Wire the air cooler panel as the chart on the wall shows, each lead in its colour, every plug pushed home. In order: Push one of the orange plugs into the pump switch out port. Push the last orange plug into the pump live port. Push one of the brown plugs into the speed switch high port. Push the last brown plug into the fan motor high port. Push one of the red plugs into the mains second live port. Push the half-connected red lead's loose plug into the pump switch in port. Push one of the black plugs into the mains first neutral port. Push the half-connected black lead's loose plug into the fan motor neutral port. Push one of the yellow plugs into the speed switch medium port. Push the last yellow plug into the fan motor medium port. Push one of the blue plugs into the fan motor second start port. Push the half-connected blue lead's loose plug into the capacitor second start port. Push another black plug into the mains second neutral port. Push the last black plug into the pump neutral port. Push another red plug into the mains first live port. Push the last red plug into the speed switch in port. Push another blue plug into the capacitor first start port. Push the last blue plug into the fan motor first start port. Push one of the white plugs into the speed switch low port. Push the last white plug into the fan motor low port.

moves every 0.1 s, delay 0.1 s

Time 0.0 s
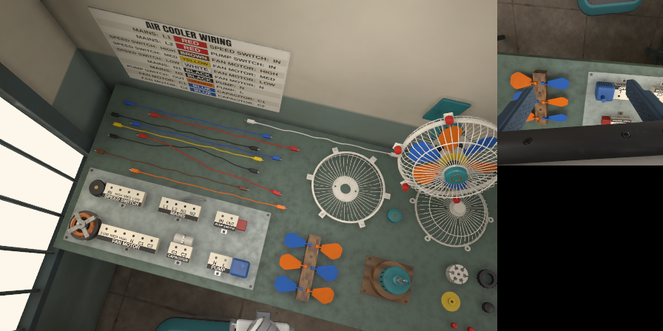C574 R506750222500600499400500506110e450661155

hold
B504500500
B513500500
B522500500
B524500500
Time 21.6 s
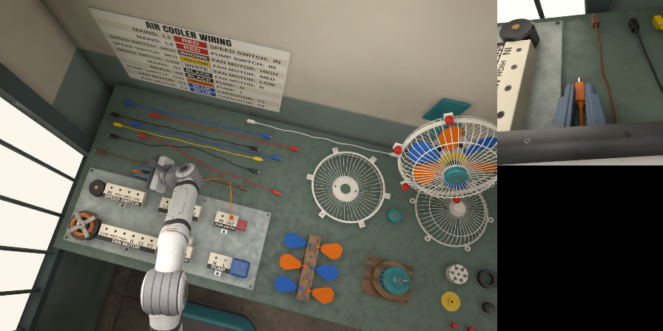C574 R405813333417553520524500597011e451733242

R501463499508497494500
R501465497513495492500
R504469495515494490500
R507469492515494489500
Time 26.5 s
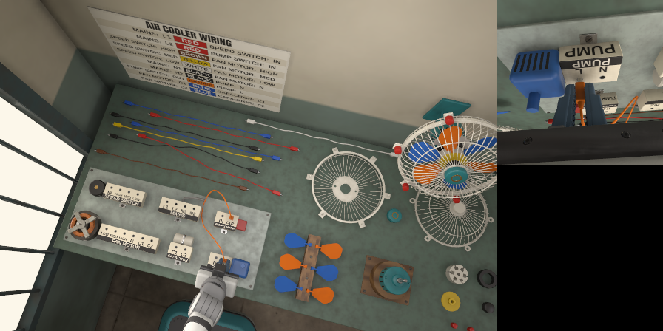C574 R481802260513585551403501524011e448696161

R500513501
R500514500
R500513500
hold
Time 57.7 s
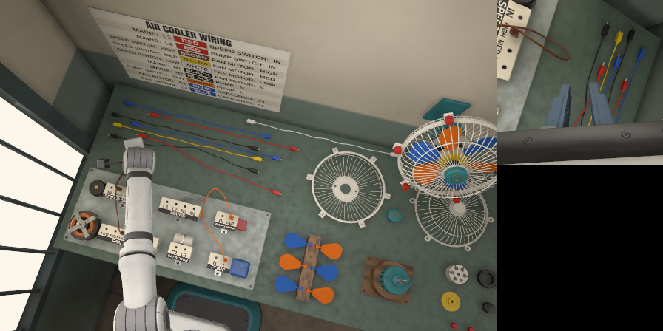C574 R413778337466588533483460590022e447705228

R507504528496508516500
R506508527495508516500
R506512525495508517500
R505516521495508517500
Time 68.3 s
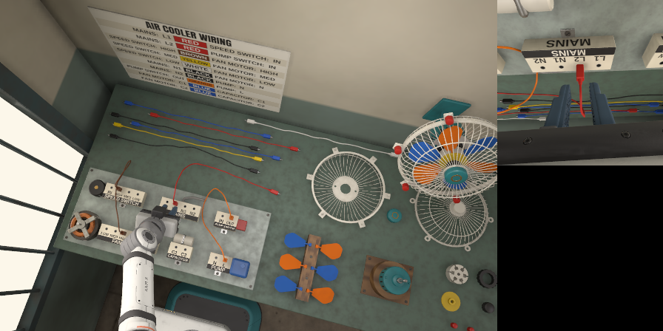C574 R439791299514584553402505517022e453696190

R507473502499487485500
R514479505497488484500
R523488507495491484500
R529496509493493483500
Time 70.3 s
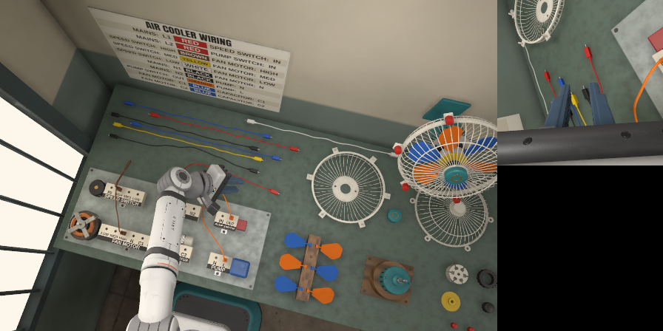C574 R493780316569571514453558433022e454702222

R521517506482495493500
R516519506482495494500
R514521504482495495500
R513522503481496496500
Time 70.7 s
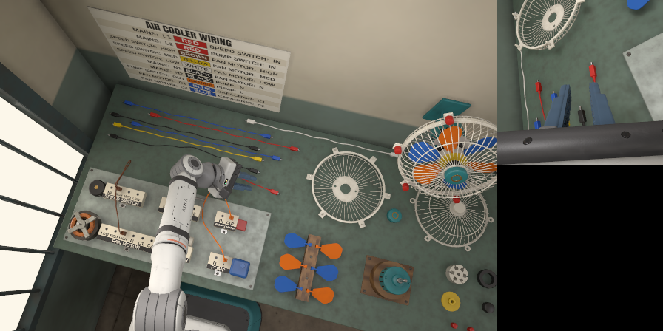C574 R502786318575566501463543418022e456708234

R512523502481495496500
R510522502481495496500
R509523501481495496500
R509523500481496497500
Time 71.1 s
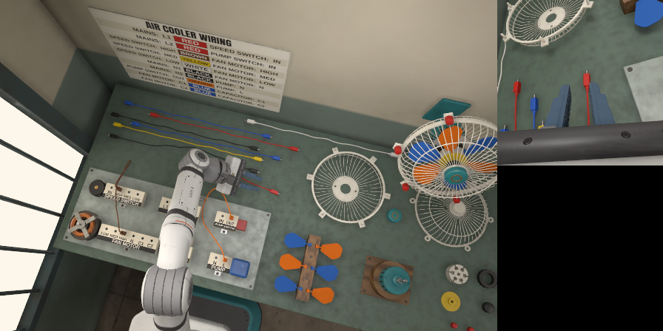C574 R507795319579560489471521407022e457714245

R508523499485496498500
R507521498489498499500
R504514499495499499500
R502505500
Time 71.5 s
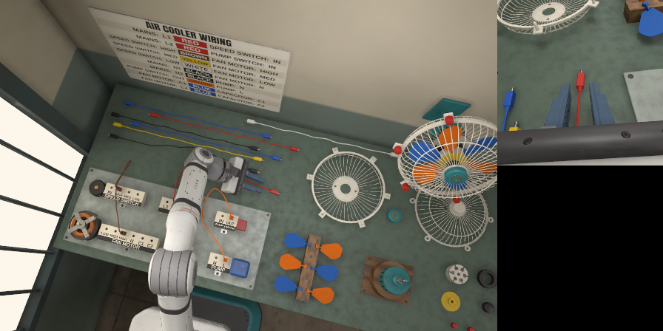C574 R510803320582554481476503403022e458721254

hold
hold
R509503498500504500500
R518506495500508500500
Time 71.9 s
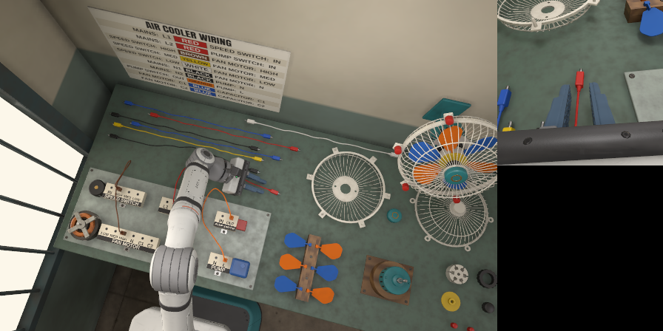C574 R511806319582553480476500403022e458722255

R522509494500510500500
R518509495500509500500
R512509497
R509509498500502500500
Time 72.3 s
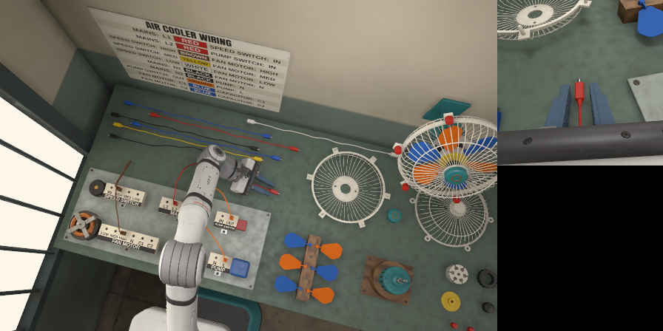C574 R517808318580553472466500406022e463726258

R504509498
R502508499
R500505500
hold
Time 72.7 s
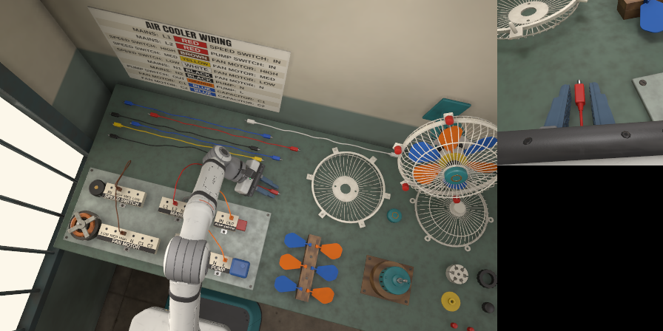C574 R520812317579553469463500407022e464728260

R500501500500500500478
hold
hold
hold
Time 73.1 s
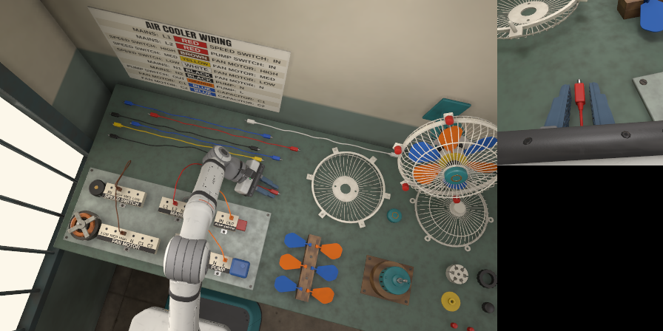C574 R520812317579552469463500407022e464728260

hold
hold
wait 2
R500488501501500501500
R500475501504501502500
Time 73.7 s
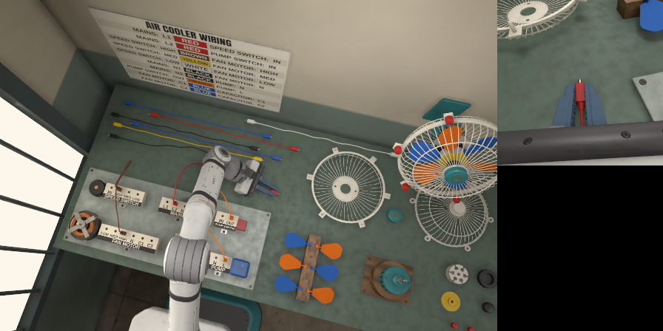C574 R520812317579553469463500407011e464728260

R500468500510503503500
R499473499515504504500
R498477499517505505500
R496478497518506506500
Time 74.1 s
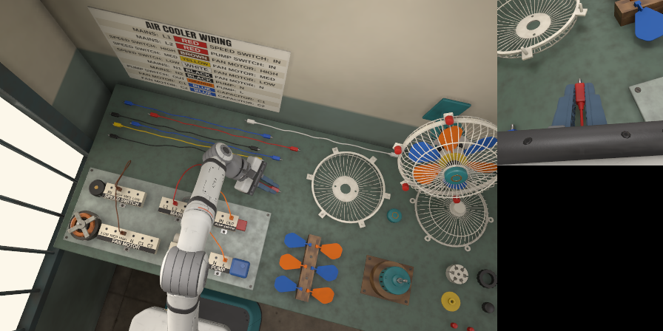C574 R520802317576559473460510409011e464722253

R494478496518506506500
R493479495518506506500
R491479494518506507500
R490479494518506507500
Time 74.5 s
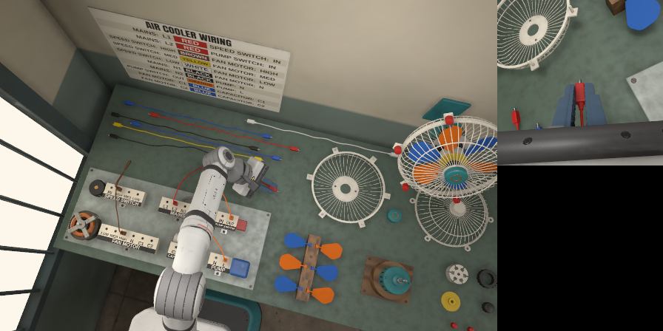C574 R518794316569571484451528417011e464713242

R489479493518506507500
R489479493517506507500
R488480491517506507500
R485483490517506508500
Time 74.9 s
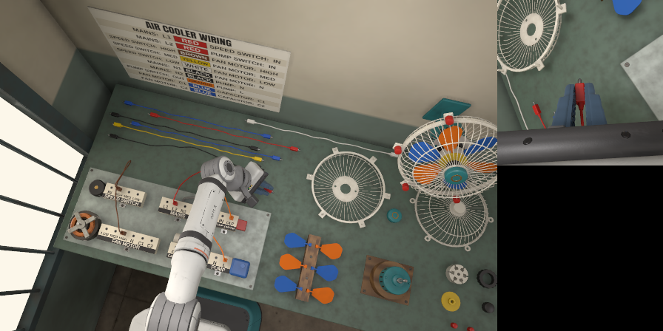C574 R514785313560580497441542431011e462706229

R481486488517507509500
R479489487516507509500
R477494486515507510500
R476497485515507511500
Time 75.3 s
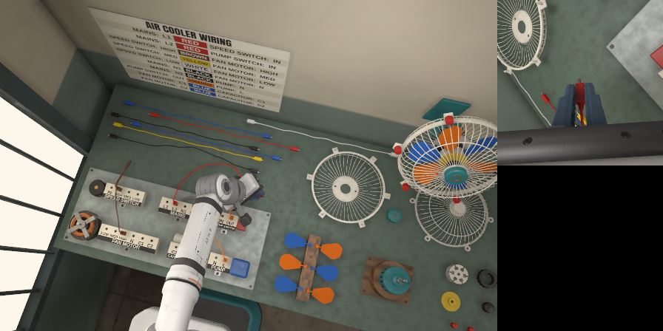C574 R506779308549586513429549450011e460700215

R475499484515508511500
R475499484514508511500
R475500484514508512500
R476500485514508512500
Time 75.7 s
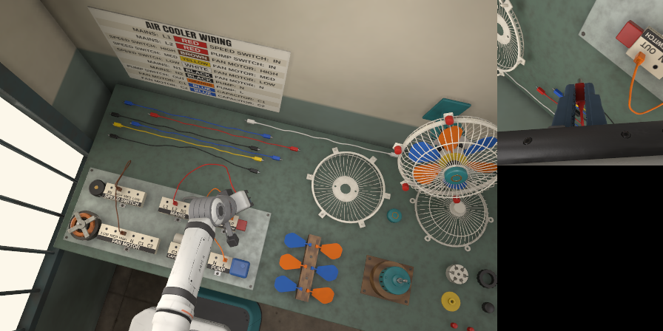C574 R496779301538589527417545468011e457697201

R476499484513509512500
R475499484513509512500
R475500485513509512500
R476500485513508512500
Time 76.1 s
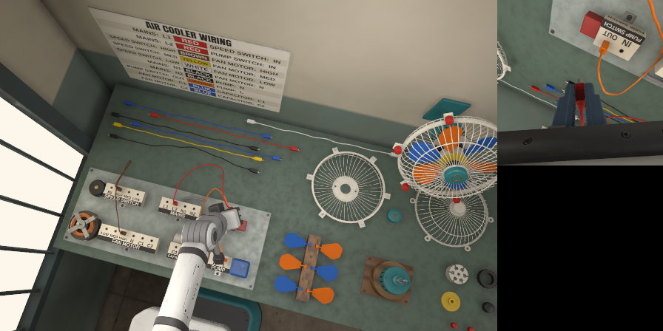C574 R486779294527588540407534487011e454696187

R477502485512509513500
R480506486511510513500
R487514492508511513500
R495523498505513513500
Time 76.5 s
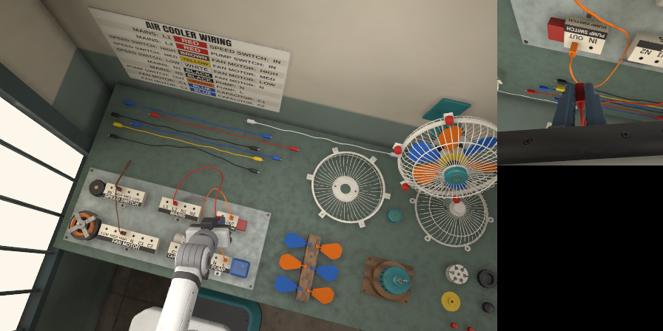C574 R477781288518584551402518504011e452697175

R500528501503514513500
R501529501502513511500
R500528501501508507500
R500526501
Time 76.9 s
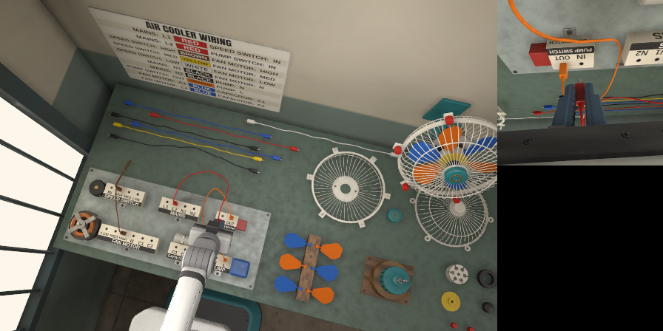C574 R477792289513585551403501523011e452696179

R500516500
hold
R500500500
hold
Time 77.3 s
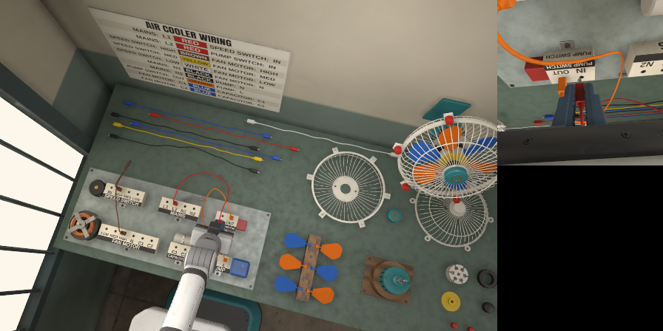C574 R477797289513585551403500524011e453696183

hold
hold
R500501500
R500507501
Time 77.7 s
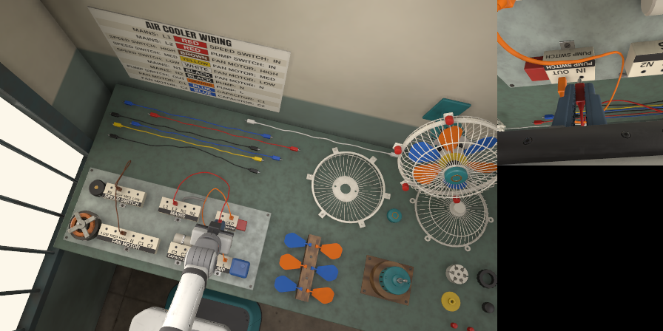C574 R477797289513585551403500524011e453696183

R499513503
R500513506
R501508508
R503503510
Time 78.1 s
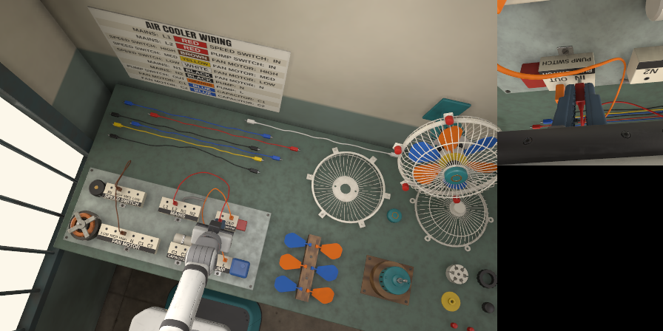C574 R476802291513585551403500524011e454696187

R503501511
R502501510
R501502506501500500500
R501506502
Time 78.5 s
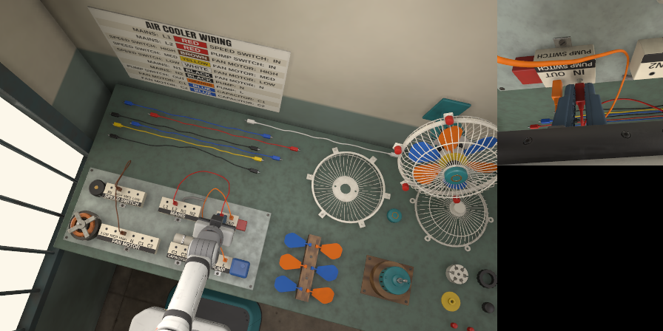C574 R477802295513585551403500524011e455696192

R501509500
R500512500
R500514500
R500513500
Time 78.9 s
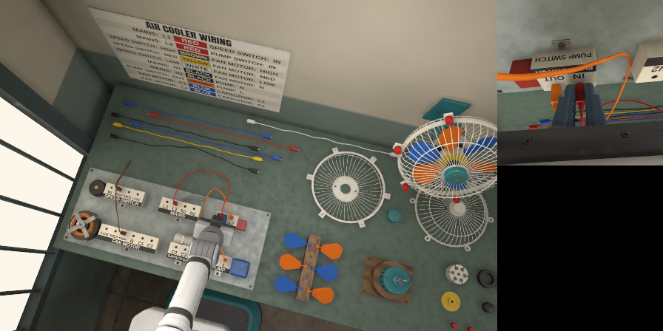C574 R477805295513584553403500523011e456696194

hold
hold
R500506499
R500501499
R500499499
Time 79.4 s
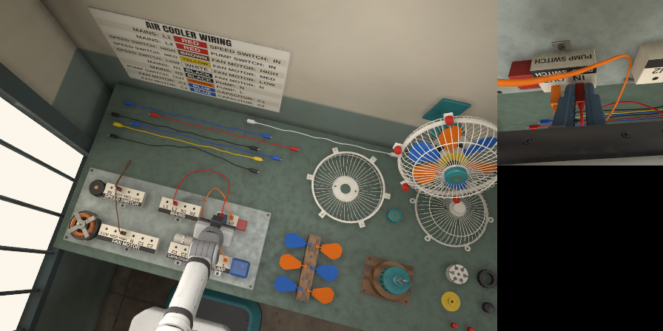C574 R477805295513584553403500523011e456696194

R500498499
hold
hold
R500498499500500500510
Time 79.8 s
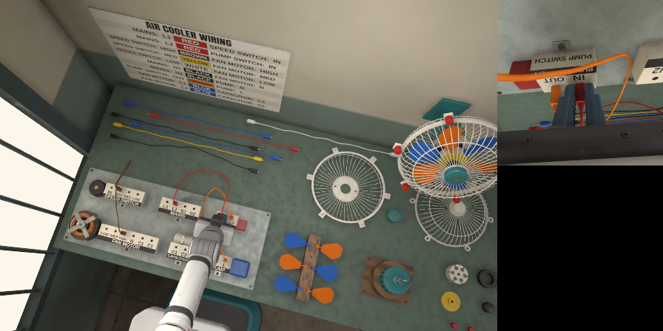C574 R477805295512585552403500524011e456696194

R500498499500500500507
hold
hold
R499492496500500500504
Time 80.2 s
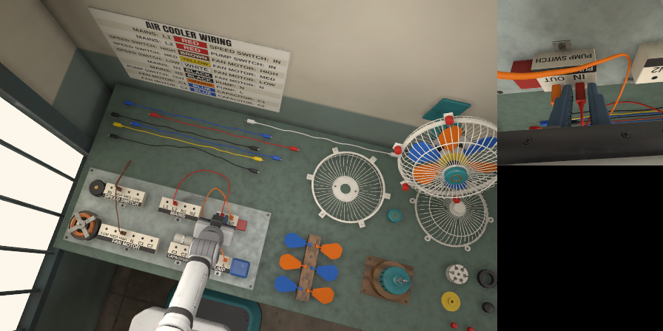C574 R477804295512585552403500524018e456696194

R497479489
R496468485499497498500
R496465487498493494500
R498468492496489491500
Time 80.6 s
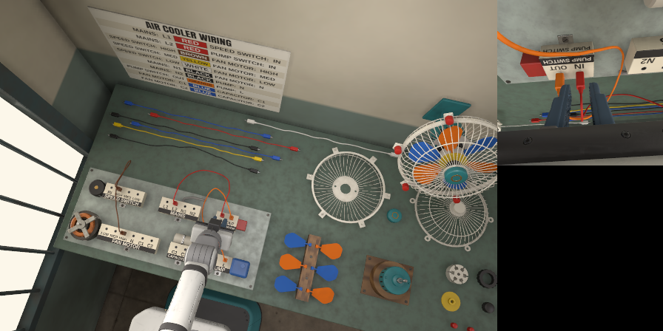C574 R476795290513585551402502521022e454696185

R499471496495487489500
R500472500494486488500
R500474503494486488500
R502480508492486488500
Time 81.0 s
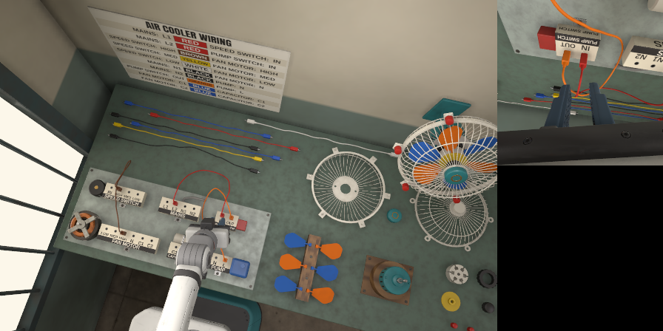C574 R476783289517586548402518502022e452696177

R505489516490487489500
R507497523488488489500
R508500525488489489500
R508500525488489489500
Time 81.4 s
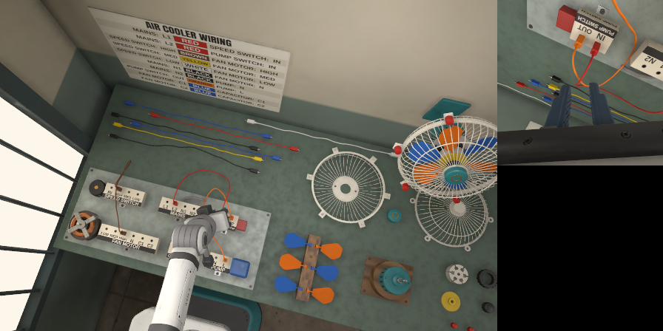C574 R478779296523589540407532481022e454696184

R508500525487489490500
R507501525487489490500
R507501525487490489500
R508500525487490489500
